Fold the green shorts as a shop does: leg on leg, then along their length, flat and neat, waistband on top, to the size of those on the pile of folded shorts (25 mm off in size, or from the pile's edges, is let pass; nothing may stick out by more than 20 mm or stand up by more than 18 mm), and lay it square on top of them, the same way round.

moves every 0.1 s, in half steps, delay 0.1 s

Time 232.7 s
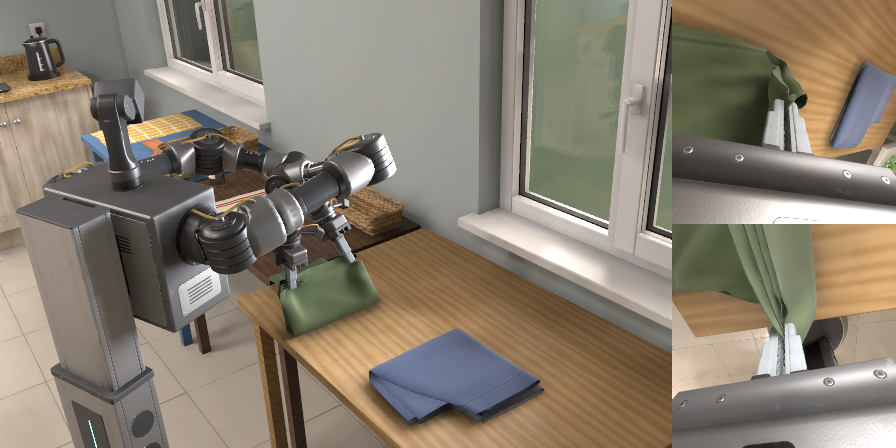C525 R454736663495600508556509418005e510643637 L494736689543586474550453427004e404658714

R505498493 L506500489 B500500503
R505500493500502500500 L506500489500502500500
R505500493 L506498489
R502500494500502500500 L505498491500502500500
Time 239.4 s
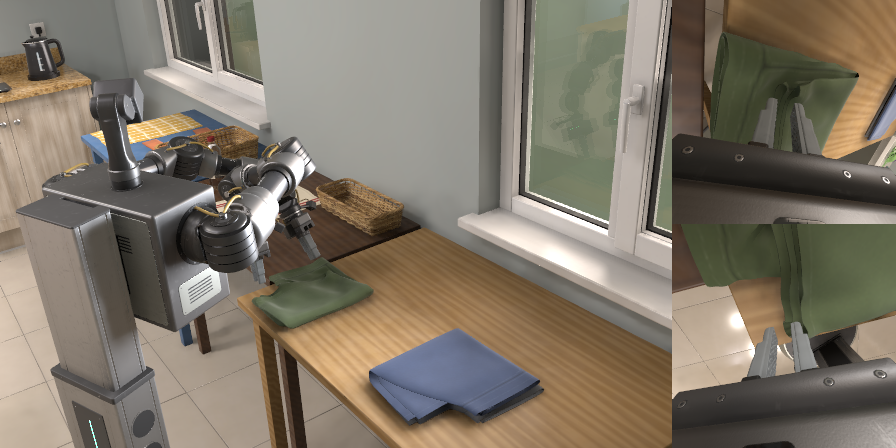C525 R428753703506599491554489417018e463654672 L468751730542584464547447429018e382668734

hold
hold
B500500497
B500500486
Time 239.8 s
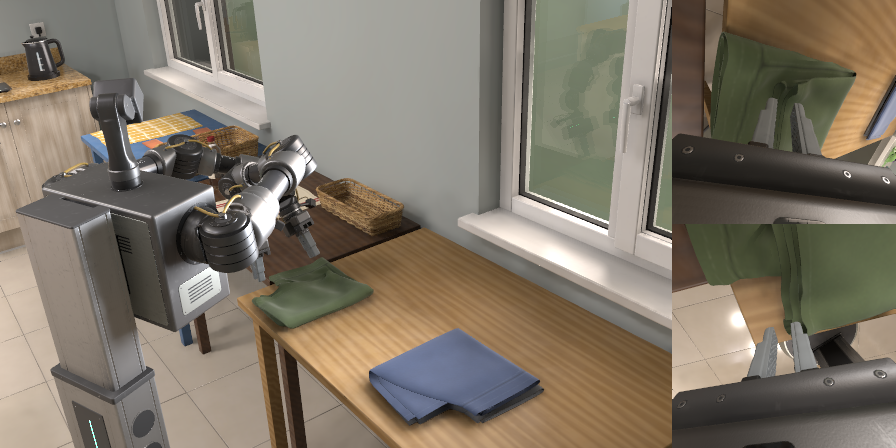C525 R428752704506599491554489417018e463654672 L467751730542584465546447429018e381668734

B500500470
R503500497 L505500498 B500500455
L506500496 B500500443
L504500495 B500500434
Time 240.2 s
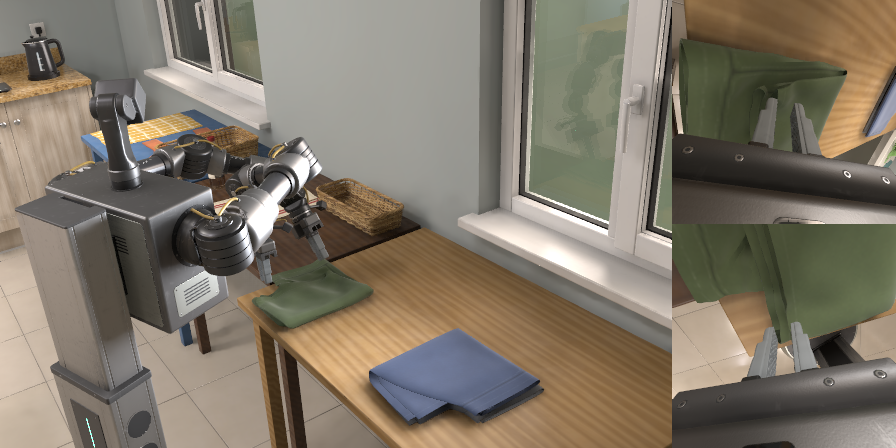C525 R436752699505599490548489413018e468654665 L477751723539583461541446426018e391668733

R503498499 L501500496 B500500428
B500500427
B500500429
R498500499 B500500434
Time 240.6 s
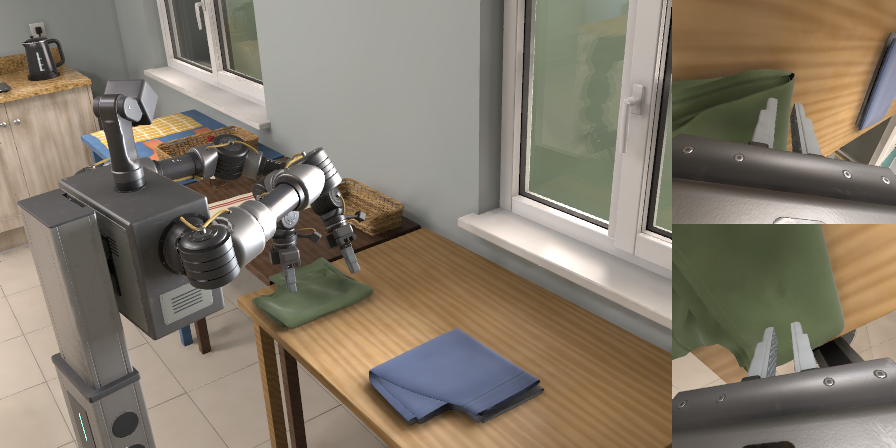C525 R454752683503599490529489405018e479653644 L499751698530584454525447419018e418668725

B500500442
B500500454
B500500468
L499500504 B500500484
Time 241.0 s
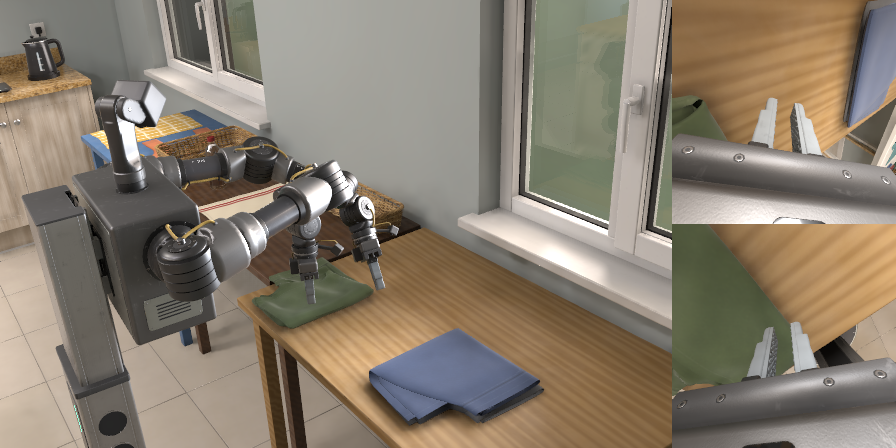C525 R467752668501599490512490401018e484654625 L514751674522584450510447416018e438668716

R497500503 L498500506500500500500
L496500505
R499500504
L500498500
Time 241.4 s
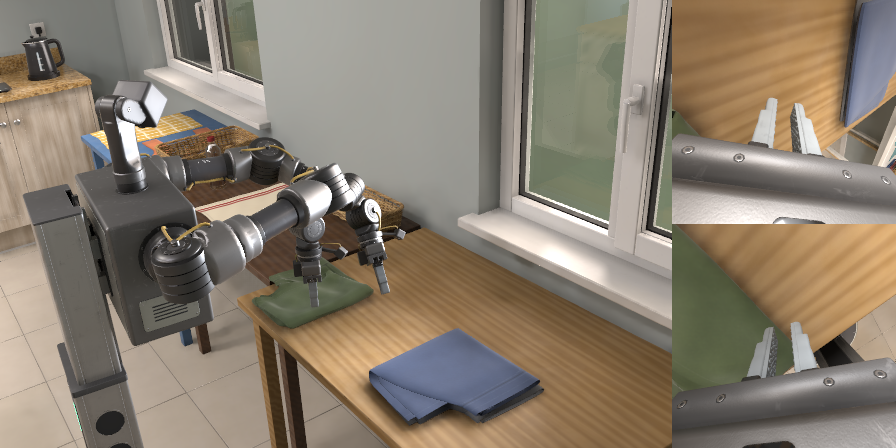C525 R468752665501599489509489401018e484654622 L516751671520584449508447416018e441668714

hold
hold
hold
R496500501502496501540 L495502509506496502540
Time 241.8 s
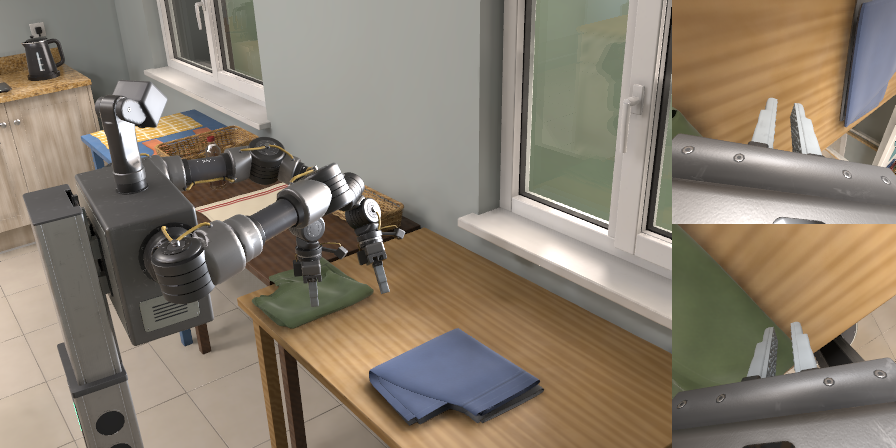C525 R468752666501599489509489401018e484654622 L516751671520584449508447416018e441668714

R493502502506490502500 L489504517513490505500
R487502502509484503500 L485506529523484508500
R484504503511480504500 L481506535530480511500
R479504505513476505500 L477506540534478512500
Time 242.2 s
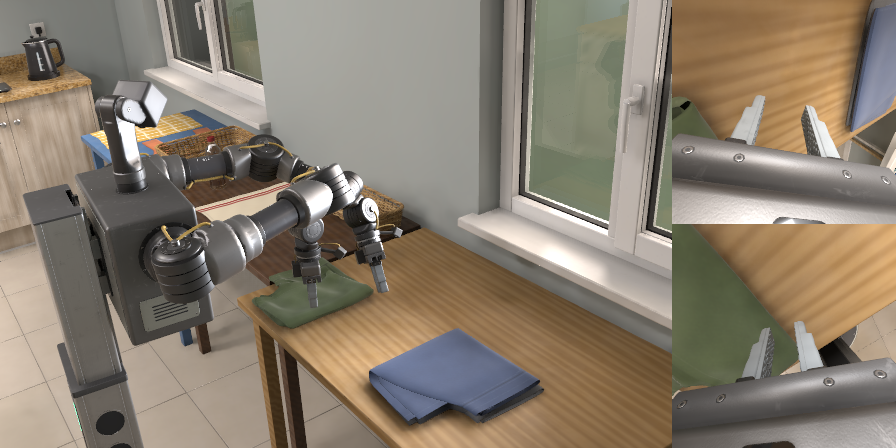C525 R467753666500600492515493401033e485654621 L514752674521588457514454413052e441665715

R482504504513476505500 L474506542536478511500
R482504504513476505500 L473508544536478513500
R482504504513478505500 L476508542536478513500
R480504503513478505500 L474506542536478513500
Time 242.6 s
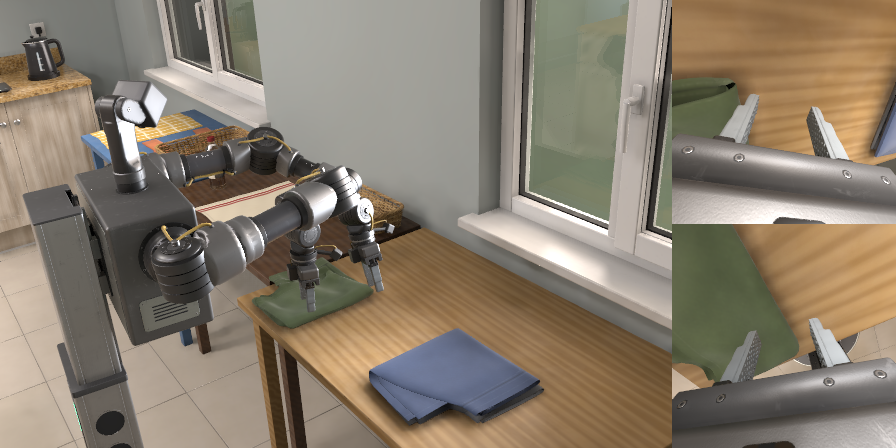C525 R463753667498600501531502405058e488654618 L509753682518597482531477408058e442660713

R480504503513476505500 L474506542536478513500
R479504505513476505500 L474504542536476513500
R480504503513478505500 L475504540534478512500
R484502503511482504500 L477502534528482510500
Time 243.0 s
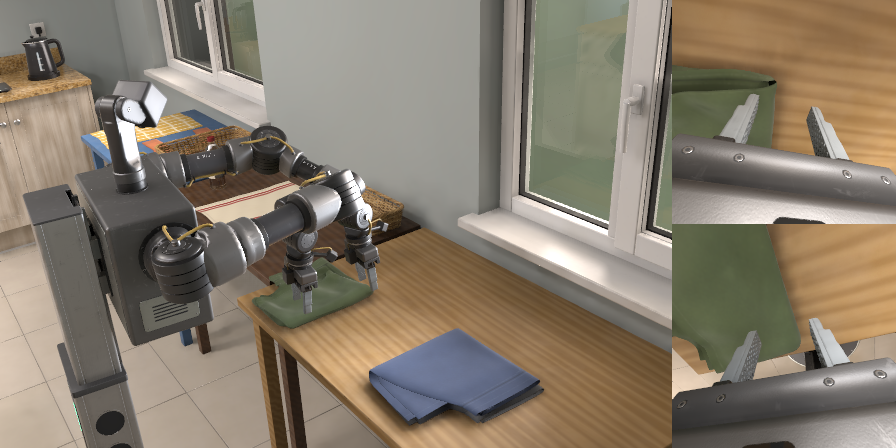C525 R459754668493599510547512412058e491655614 L504754692509599510548504412058e446658703

R489502502509486503500 L483502524521486508500
L491500514513492505500
R497500501502496501500
hold
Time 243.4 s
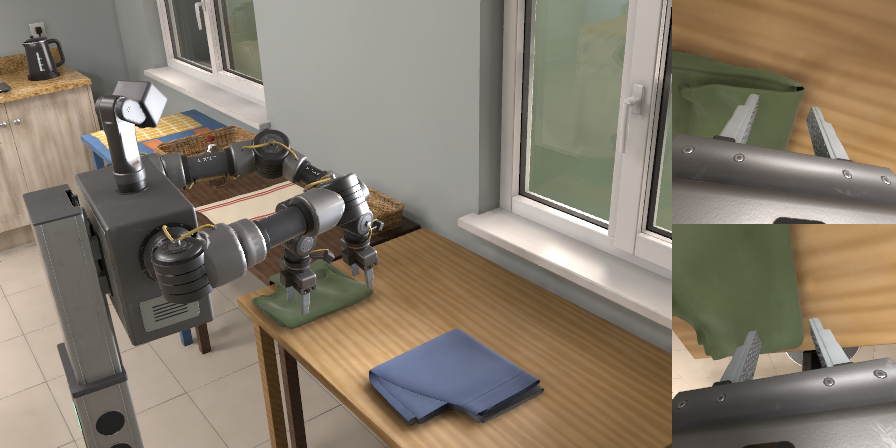C525 R457755668490598515554517417058e492656613 L501755696504597522554517418058e448658699

hold
hold
R500508500 L500508500
R500516500 L499516497
R498524499 L499524497
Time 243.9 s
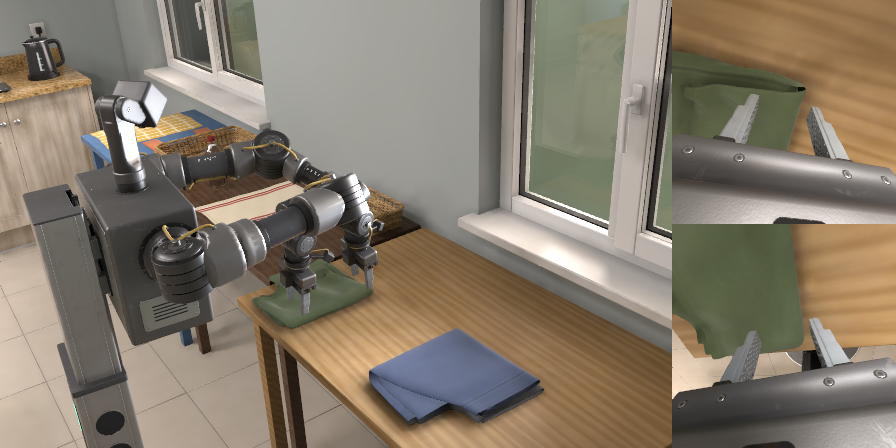C525 R457755668490598515554517418058e492656613 L501755696503597523554518418058e448659698

R500526500 L499526497
R498530499 L499528497
R500530500 L499528496
R500530500 L499530496
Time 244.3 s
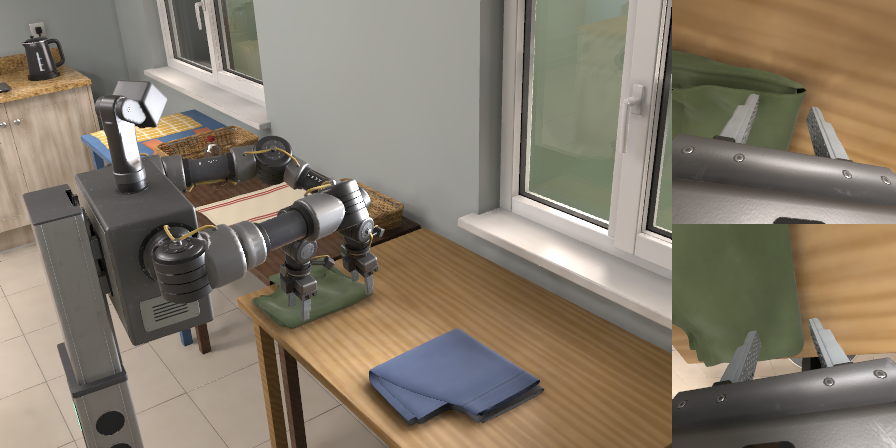C525 R457760668490598514554517418058e492660613 L501760696503597523554518418058e448662697

R500528500 L499528497
R500524500e496514505 L499524497
R500520500e496512505 L499520497
R498512499e496504505
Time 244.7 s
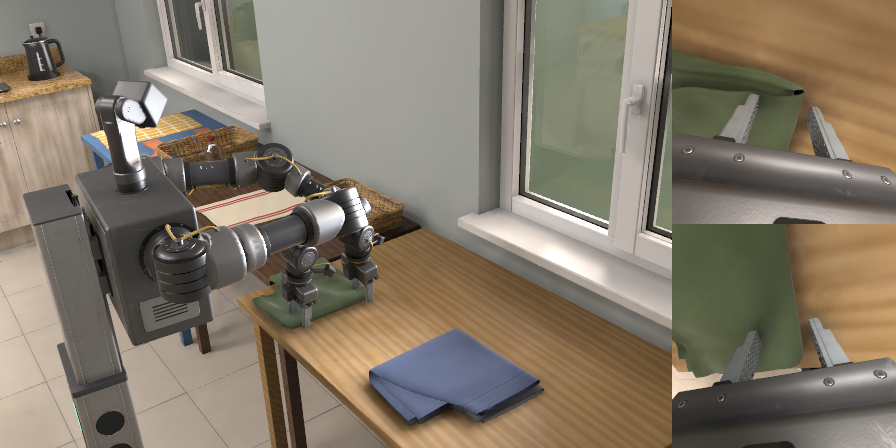C525 R457766668490598514554517418058e491665614 L501766695503597523554518418058e449667696

Re497500503 L498504499
R498504499
hold
L500504500
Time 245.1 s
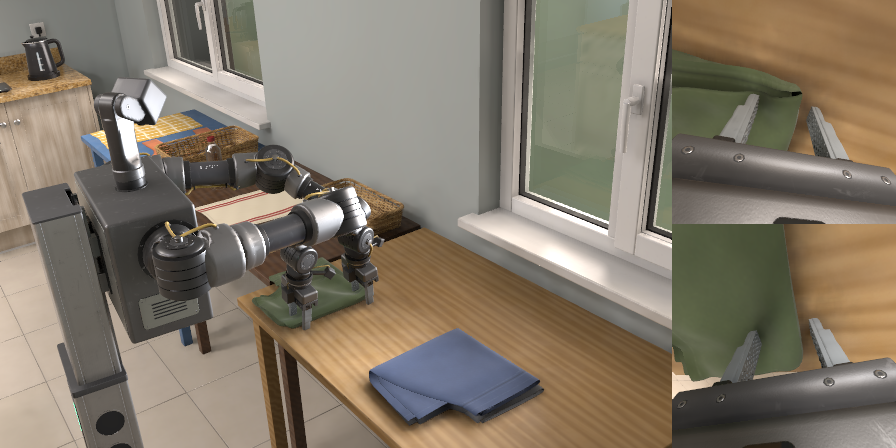C525 R457767668491598514554517418058e491664615 L500766695503597523554518418058e449667695

hold
L500504500500500500500
hold
hold
R496504505500500500476 L496504505500500500476
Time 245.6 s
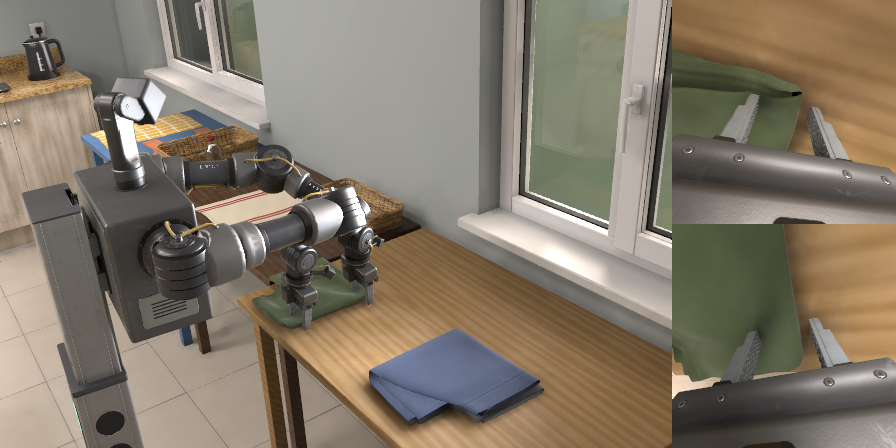C525 R457767668491599514554517418058e491664615 L500766695504597523554517418058e448667696

R493504508 L495504509
R491502514 L491502514
R491502514 L490502516
L491502514
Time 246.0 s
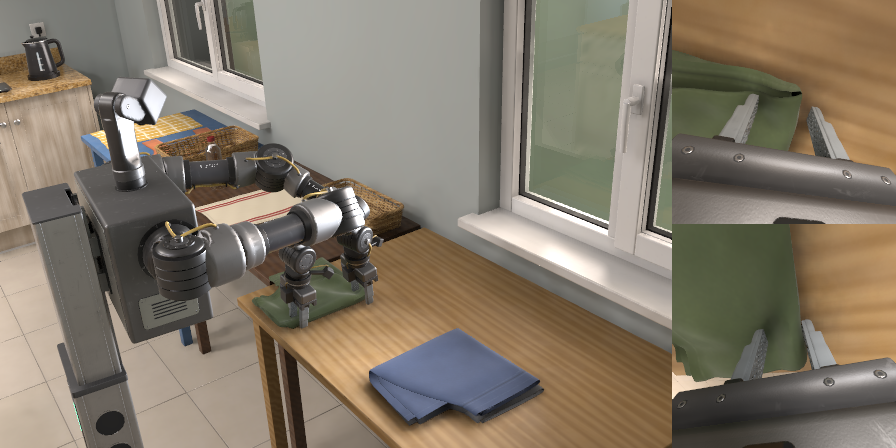C525 R456767669491599514554517418035e490665616 L500766695504597522554517417058e448667697

hold
hold
hold
hold
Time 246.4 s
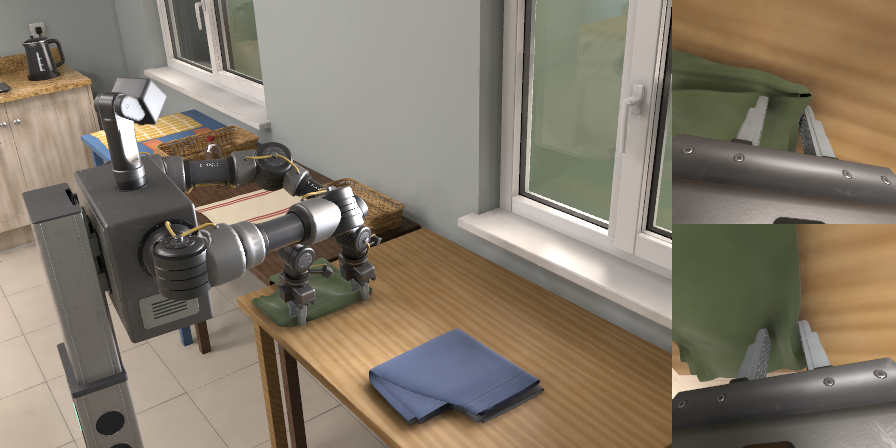C525 R455767670491599514554517418035e489665617 L499767697504597523554518418034e448666699

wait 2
R496502505500500500490 L499502504500500500490
R495500509500500500490 L495500509500500500490
R491500512500500500490 L493500512500500500490
R493500512500500500490 L493500512498500499490
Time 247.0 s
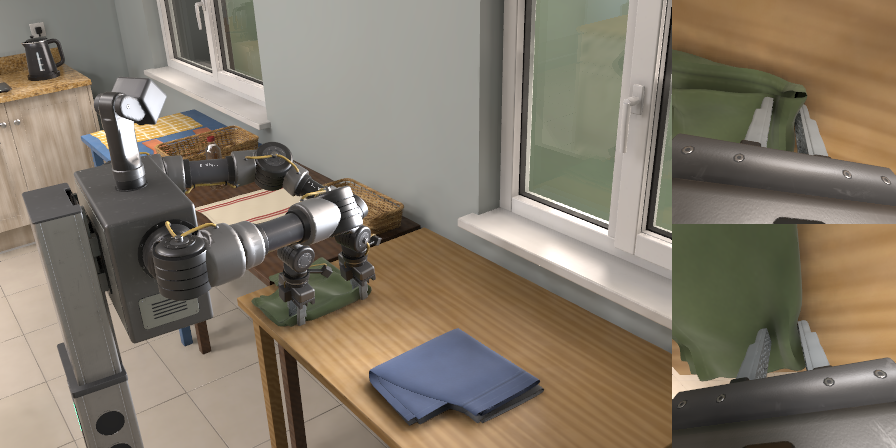C525 R455767671491598515554517418027e489665617 L498766698504597523554518418025e447666699

R495502509500500500490 L495502509498500499490
R499502504499500502490 L499502504500500500491
R499504502499500502491 L499504502500500500491
R499504502500500500492 L500504500500500500494
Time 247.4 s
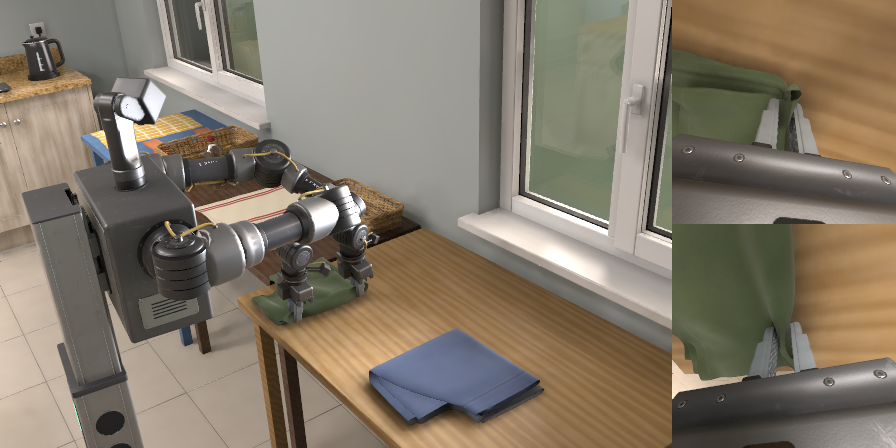C525 R454766673490598515554517418013e488665618 L497766699504597523554518418011e447665701

R500506500500500500494 L500504500500500500494
R500506500500500500494 L502506501499500502495
R500506500500500500494 L502506501497500501495
L502506501498500499495
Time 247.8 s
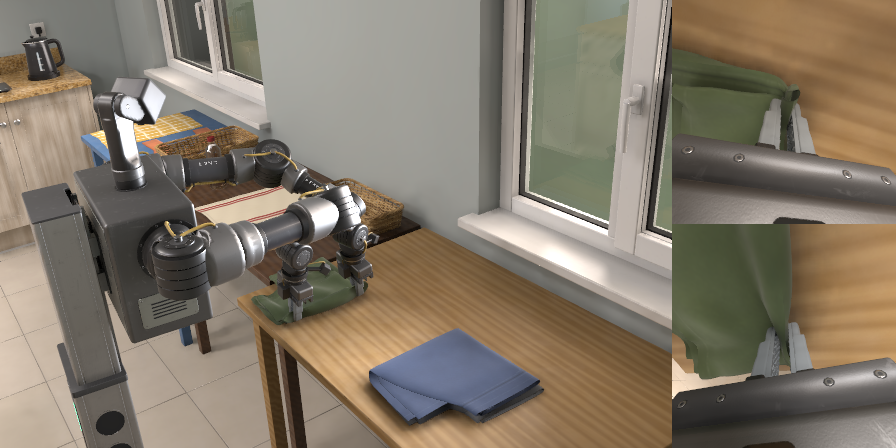C525 R454766673491598515554518418012e488665618 L497766699504597524554518418009e447665701

R500508500497500501495
R500508500497500501495
R501508498498500499495
hold
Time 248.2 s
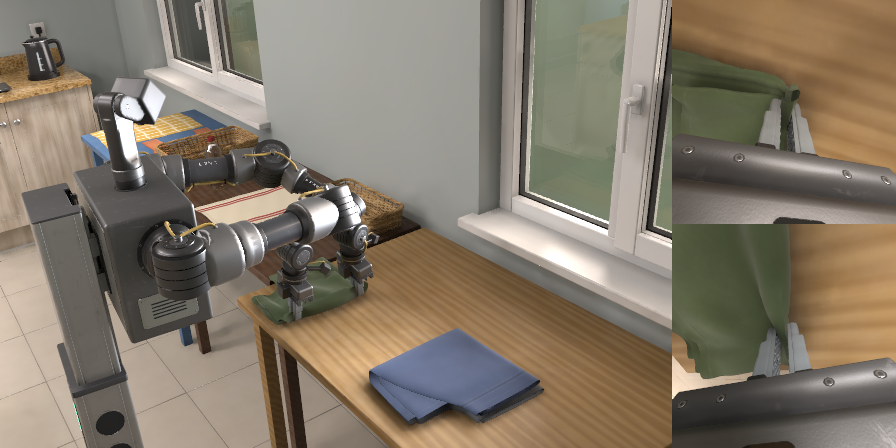C525 R454766673490598515554518418010e488665618 L497766699504597523554518418009e447665701

hold
hold
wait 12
R501500498 L500496500498500499500
R501488498 L500484500496500499500
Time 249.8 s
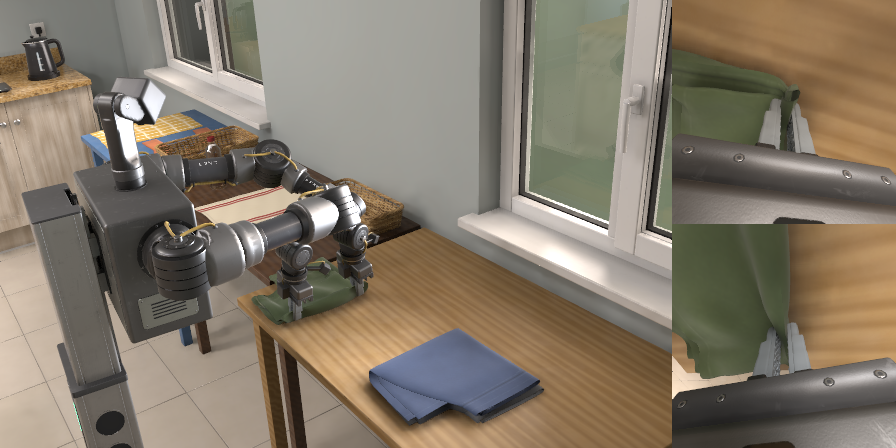C525 R454766673491598515554518418010e488665618 L497766699504597523554518418009e447665701

R501472498496500499500 L501468503494500498500
R500456500494500498500 L501454503495500496500
R498442499494500498500 L499442502493500495500
R498434499495500496500 L500432500493500495500
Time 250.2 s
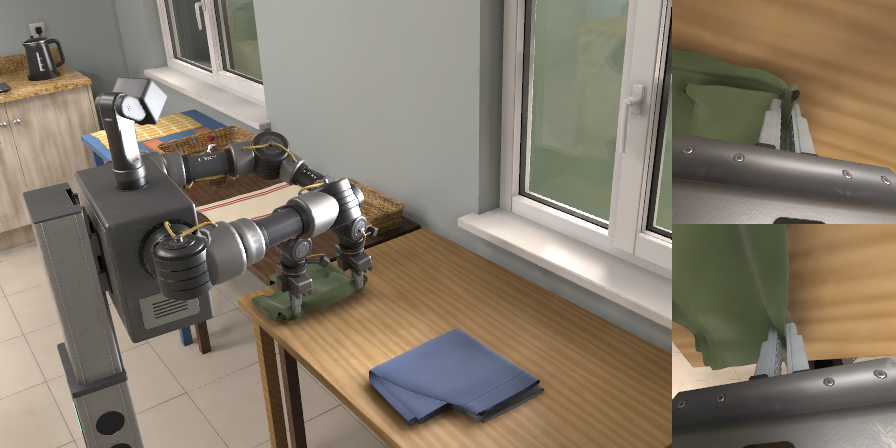C525 R454760673492599513554515417008e488661618 L497759700506598520554514417009e446661705

R499430497495500496500 L500428500491500495500
R501428498494500498500 L501428498491500495500
R501428498494500498500 L500430500491500495500
R501428498494500498500 L501428498491500495500
